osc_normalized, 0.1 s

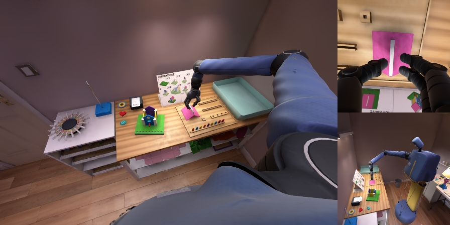R 736 -493 121, 0 1 -100, 6 100 1, 24, tips 0 -24 176, 15 22 178, -15 22 178. Base. Head -22 50. Camera 129 -38 911, 59 -24 -77, -37 -93 0

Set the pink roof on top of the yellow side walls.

[0.000, -0.003, -0.004, 0.000, 0.000, 0.000, 0.69, 0.000, 0.000, 0.000, 0.000, 0.000, 0.000, 0.000, 0.000, 0.000, 0.000, 0.000, 0.000, 0.000, 0.000]
